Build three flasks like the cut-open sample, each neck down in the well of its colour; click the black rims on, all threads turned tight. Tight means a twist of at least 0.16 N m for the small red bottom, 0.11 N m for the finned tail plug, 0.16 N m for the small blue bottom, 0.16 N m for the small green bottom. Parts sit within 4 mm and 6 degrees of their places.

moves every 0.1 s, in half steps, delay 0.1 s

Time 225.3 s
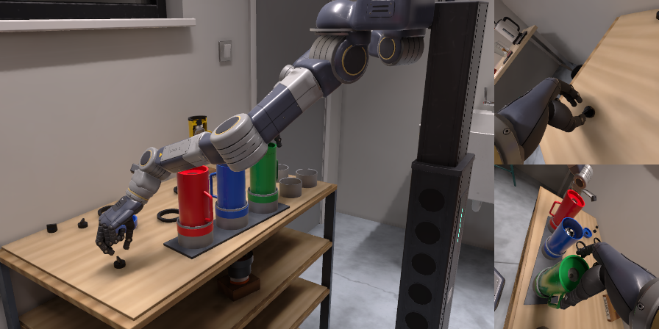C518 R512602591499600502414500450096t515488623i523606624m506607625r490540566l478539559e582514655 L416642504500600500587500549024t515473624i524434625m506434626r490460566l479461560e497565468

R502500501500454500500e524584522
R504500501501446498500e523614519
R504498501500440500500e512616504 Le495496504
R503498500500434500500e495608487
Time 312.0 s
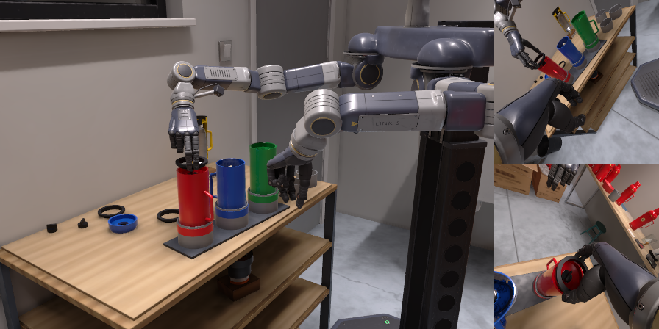C518 R462595535500600500516500401080t515499625i524594625m506595625r490543556l478542551e518553602 L525599475501600498546498411024t515473624i524434625m506434625r490460566l479461559e609543435

hold
hold
R503506502
R503518502t500523500
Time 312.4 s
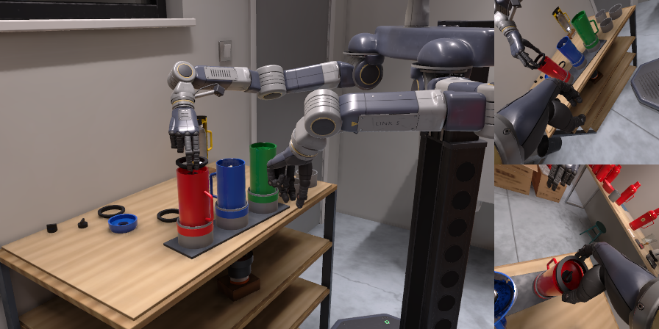C518 R462595535500600500516500401080t515499625i524594625m506595625r490543556l478542551e518553602 L525599475501600498546498411024t515473624i524434625m506434625r490460566l479461559e609543435

R503522502
R503516502
R503508502
R503502502
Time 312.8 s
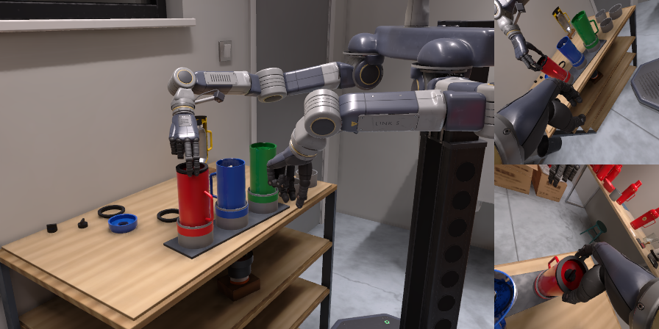C518 R462599535500600500516500401080t515499625i524594625m506595625r490543556l478542551e519555602 L525599475501600498546498411024t515473624i524434625m506434625r490460566l479461559e609543435

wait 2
Rt500516501i499490501m501493500
Rt500505500i500497500m500498500
Rt500499500i500501500m500501500
Rt500498500i500502500m500502500
Rt500497500i500504500m500504500
Rt500497500i500505500m500505500
Rt500495500i500507500m500506500r500500503l500500503
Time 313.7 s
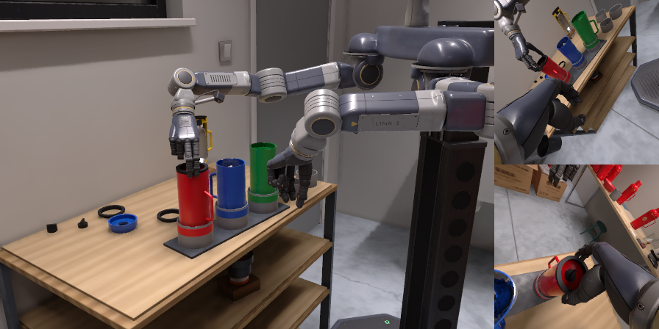C518 R462599535500600500516500401086t515496624i524597625m506597625r490543556l478542551e519555602 L525599475501600499546498411024t515473624i524434625m506434625r490460566l479461559e609543435

Ri500504500r500498506l501498505
Rr500499504l501498506
Rm500501500r500498505
Rr500498503
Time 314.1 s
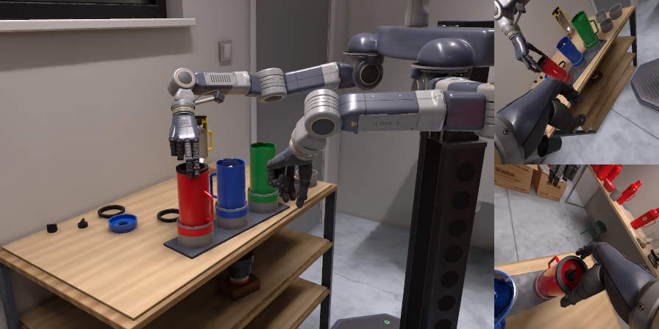C518 R462599535500600500516500401096t515491624i524603625m506603625r490542561l479540556e519555602 L525599475501600498546498411024t515473624i524434625m506434625r490460566l479461559e609543435

Rr500498503l500500502
Rr500500502
hold
R505494503r500500501l500499501
R503474502
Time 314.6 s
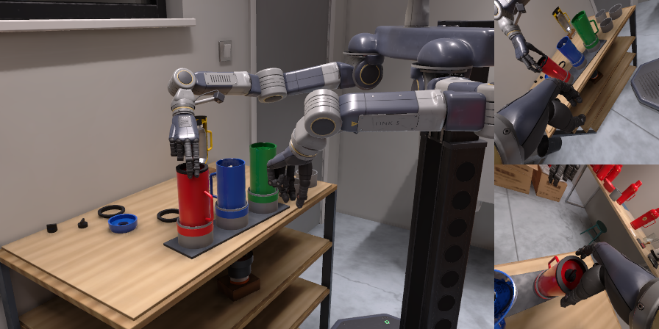C518 R462599535500600500516500401096t515491624i524603625m506603625r490540565l479540559e519555602 L525599475501600498546498411024t515473624i524434625m506434625r490460566l479461559e609543435

R502458504e497468493
R503472502e499476494
R502490504
hold
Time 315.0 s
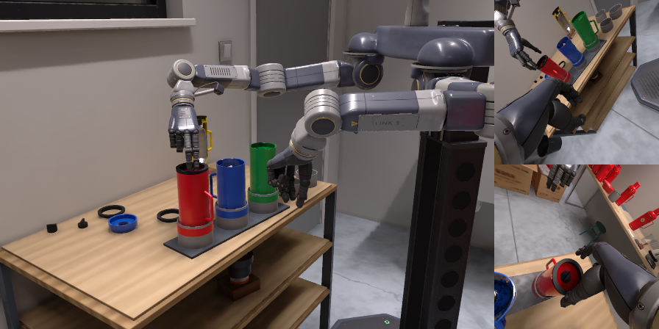C518 R462594535500600500516500401096t515491624i524603625m506603625r490540566l478539560e518551602 L525598475501600498546498411024t515473624i524434625m506434625r490460566l479461559e609543435

hold
Rt500506500i500494500m500495500
Rt500513500i500487500m500488500
Rt500512500i500488500m500488500
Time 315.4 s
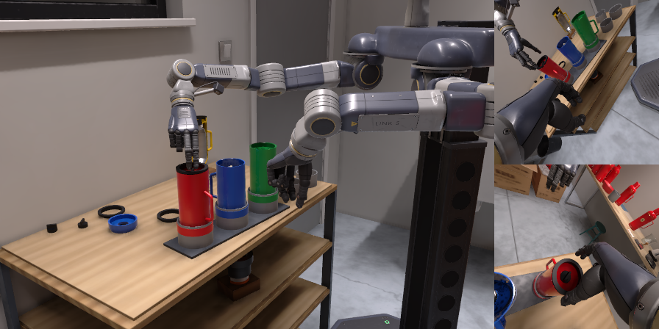C518 R462593535500600500516500401090t515495624i524599626m506600625r490540566l478539560e518551602 L525599475501600498546498411024t515473624i524434625m506434625r490460566l479461559e609543435

Rt500510500i500491500m500489500
Rt500508500m500495500l501500499
Rt500503500i500497500m500497500l501500500
Rt501509500i500496500m500496500l500500499
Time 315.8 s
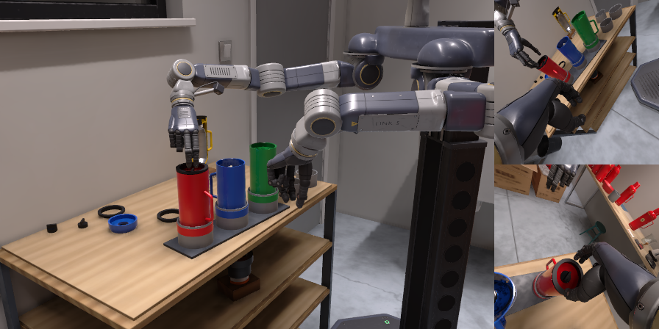C518 R462593535500600500516500401065t515508624i524587626m506588625r490540566l479539559e518551602 L525599475501600498546498411024t515473624i524434625m506434625r490460566l479461559e609543435

Rt500499500i500499500m500499500l500500501
R505500503
R505508503m500501500
R503516502i500501500
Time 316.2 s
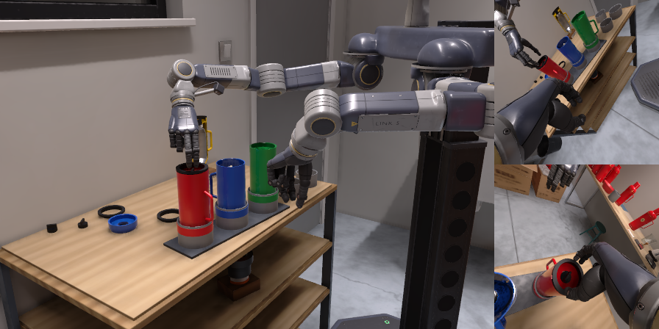C518 R462594535500600500516500401062t515509624i524585625m506586625r490540566l479539560e518551602 L525599475501600498546498411024t515473624i524434625m506434625r490460566l479461559e609543435

R503520502
R503520502
R504522505
R502530504
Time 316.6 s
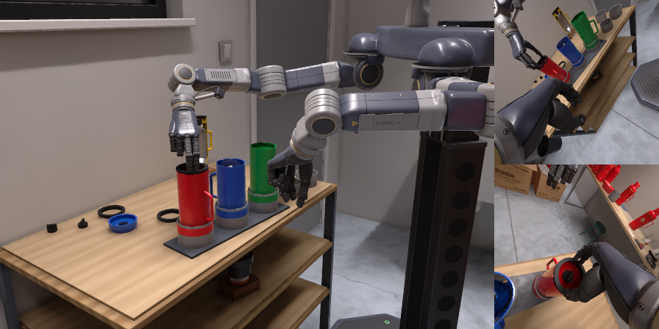C518 R462596535499600499516499401064t515507624i524586625m506586625r490540566l479539560e518553602 L525598475501600498546498411024t515473624i524434625m506434625r490460566l479461559e609543435

R501538506
R501544506
R500544507t501503501
R499544509t502504501m501504502
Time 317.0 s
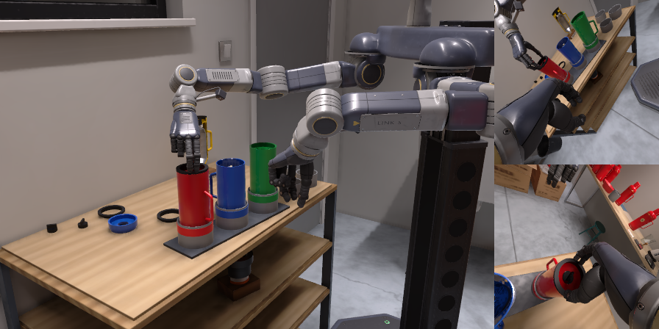C518 R463597534498600499516500401066t514504624i524585625m506584624r490540566l479539560e519553602 L526598475501600498546498411024t515473624i524434625m506434625r490460566l479461559e608543435

Rt502505501
R499540509t502506501m501505503
R499526509501500496500t503506501i500502500m501506503
R499508509t503507501
R500490507m501506503
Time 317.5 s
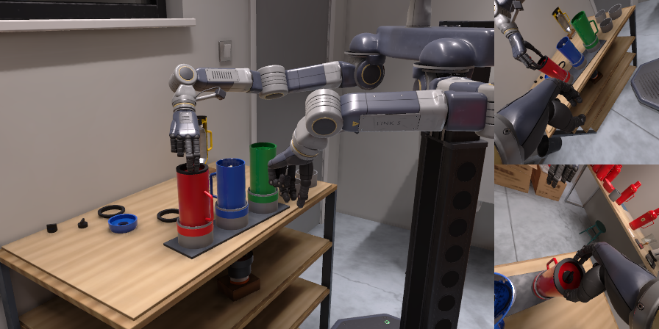C518 R463597534499600500516500401065t515506625i524587625m506585625r490540566l479539560e519553601 L525599475501600498546498411024t515473624i524434625m506434625r490460566l479461559e608543435

R503478507
R507478505t500499500i500499500m500502500
Rt499497499m499497498
hold
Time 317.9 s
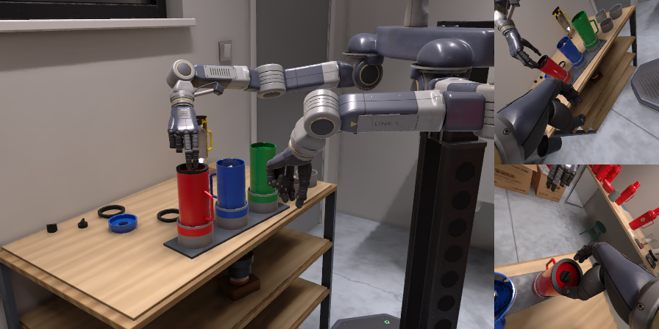C518 R462594535500600500516500401063t517510625i524587625m507590627r490540566l479539560e518552602 L525599475501600499546498411024t515473624i524434625m506434625r490460566l479461559e609543435

Rt499498500
Rt499499500m500499500
hold
R503500502
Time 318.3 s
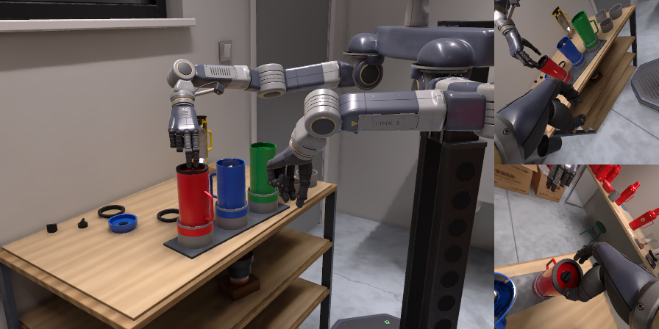C518 R462594535500600500516500401064t515507625i524586625m506587625r490540566l479539560e518552602 L525598475501600498546498411024t515473624i524434625m506434625r490460566l479461559e609543435

R503500502
hold
hold
R513476524498506499500t500498500i500502500m500501500
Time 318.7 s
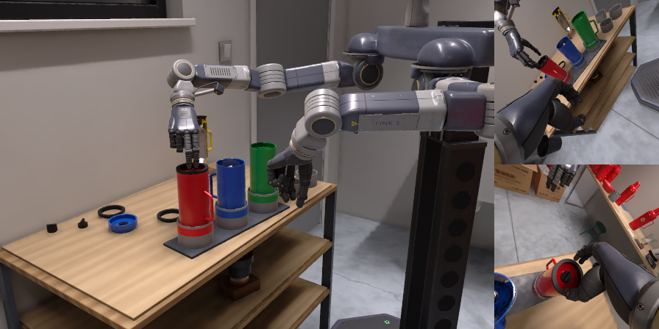C518 R462594535500600500516500401064t515507624i524586625m506587626r490540566l479539560e518552602 L525598475501600498546498411024t515473624i524434625m506434625r490460566l479461559e609543435

R522456542497510498500
R517466534
R508488513
hold
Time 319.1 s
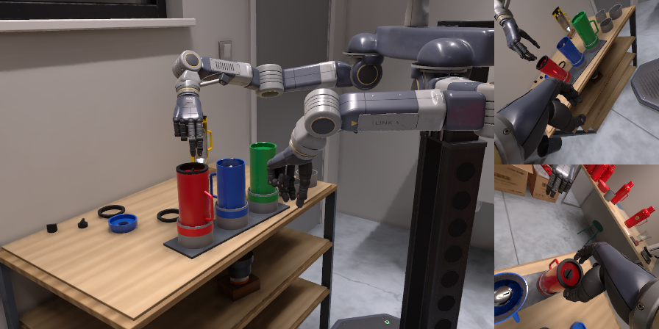C518 R465587541501600498511498401067t515506624i524588625m506587626r490540566l479539560e518553612 L525598475501600498546498411024t515473624i524434625m506434625r490460566l479461559e609543435

hold
hold
hold
R504498505
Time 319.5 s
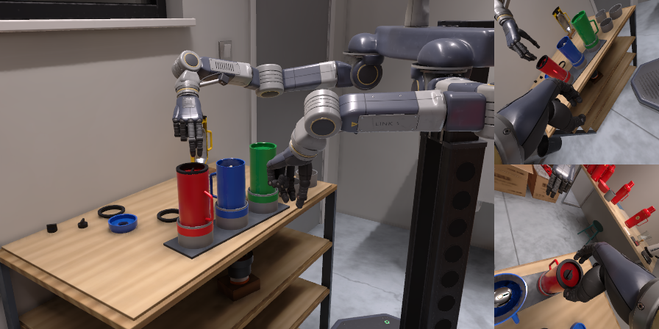C518 R465588540501600499511499401067t515506624i524588625m506587626r490540566l479539560e518553612 L525599475501600499546498411024t515473624i524434625m506434625r490460566l479461559e609543435

R504496505
R502498504
hold
hold
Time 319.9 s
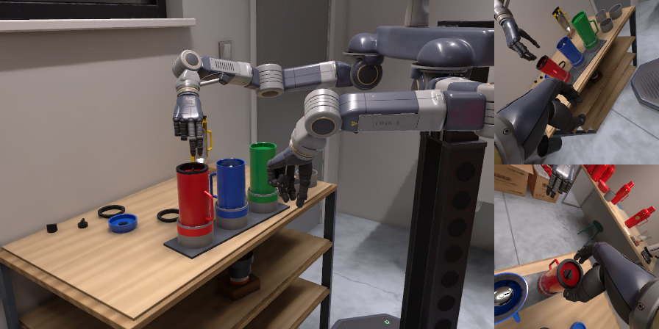C518 R465587540501600499511499401067t515506624i524588625m506587626r490540566l479539560e518553612 L525599475501600498546498411024t515473624i524434625m506434625r490460566l479461559e609543435

hold
R519494546497510498500t500492500i500508500m500509500e504514564
R538492588495518497500t500484499i500516499m500517500e514532622
R544498607495520494500t500484499i500516499m500517500e527538627
R542502606493522493500
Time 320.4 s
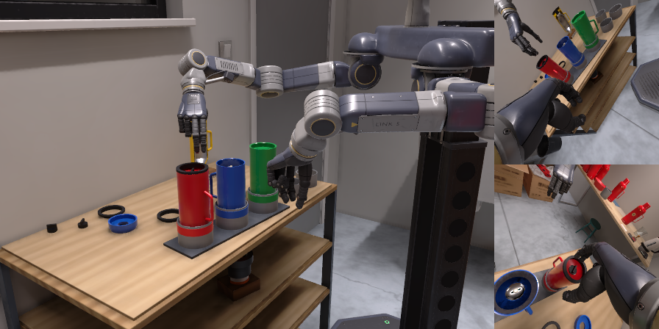C518 R469587549502600497505497400083t515498625i524596626m506596626r490540566l479539560e519556626 L525599474501600499546498411024t515473624i524434625m506434625r490460566l479461559e609543435

R540508602493524493500t500496499
R537512600496524492500
R534514600496524492500e559534583
R533516602496526492500e565532578
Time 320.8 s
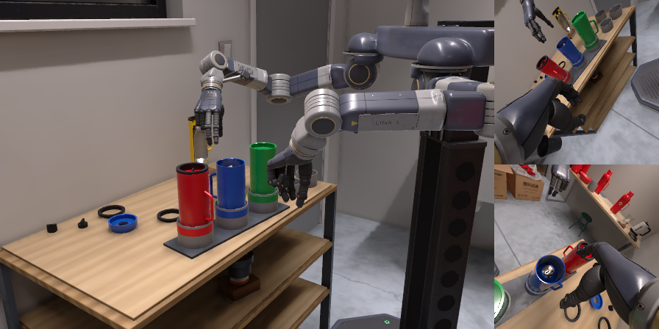C518 R478588572506599491486492401096t515488623i524606624m506606626r490540566l479539560e530566649 L525598475501600498546498411024t515473624i524434625m506434625r490460566l479461559e609543435

R532518604497528490500e567532567
R529518604497528490500e569528559
R526520602497528490500e572526551
R524522601499528492500e570524543
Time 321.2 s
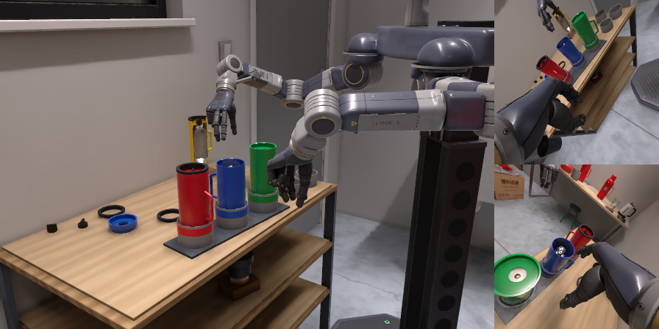C518 R485592594509599486465490407096t515488623i524606624m506606626r490540566l479539560e546573666 L525598475501600498546498411024t515473624i524434625m506434625r490460566l479461559e608543435

R523524602501530491500e569522537
R520526603501530491500e567518530
R519526602501530491500e563514525
R516526602501530491500e559512520
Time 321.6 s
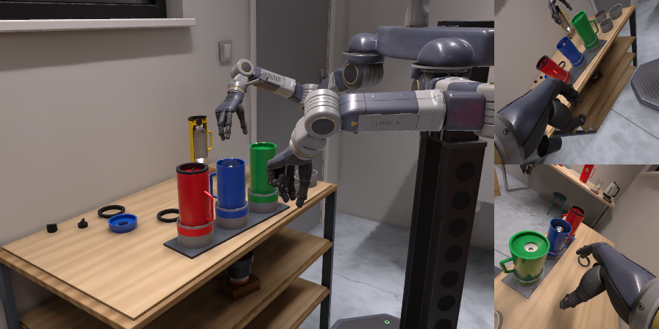C518 R490598617512598483444493417096t515488623i524606624m506606626r490540566l479539560e562579674 L525598475501600498546498411024t515473624i524434625m506434625r490460566l479461559e608543435

R514528601503532492500e554512514
R511530601505532493500e548506512
R508532599505532493500e542504510
R505532599506532495500e536502508
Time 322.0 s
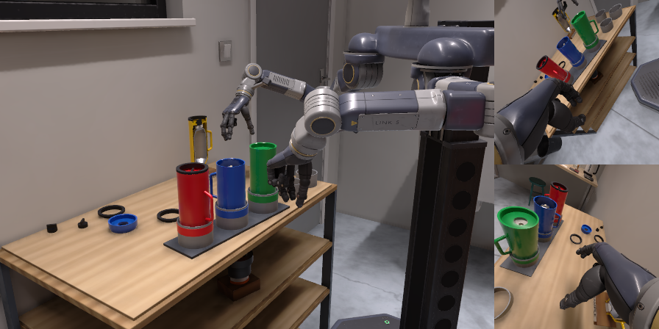C518 R493604639514597481425498434096t515488623i524606624m506606626r490540566l479539560e575581678 L525598475501600498546498411024t515473624i524434625m506434625r490460566l479461559e608543435

R503532600508532496500e530500506
R501532599508532496500e524498505
R498534596508532496500e515498503
R495536597508532499500e510498503
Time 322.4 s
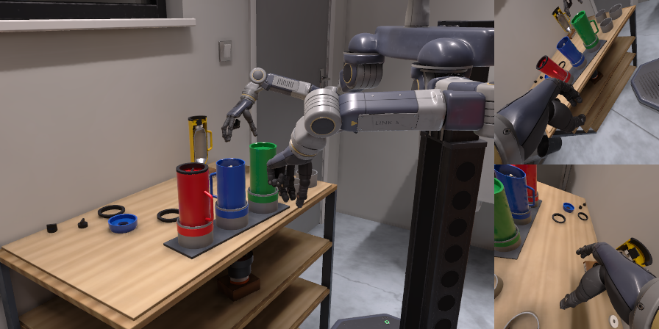C518 R493612662513598482411504454096t515488623i524606624m506606626r490540566l479539560e582582679 L525598475501600498546498411024t515473624i524434625m506434625r490460566l479461559e608543435

R490538596510530500500e504500501
R486540596510530500500e497498500
R483540593512532501500e490498500
R480542591513532502500e484498498
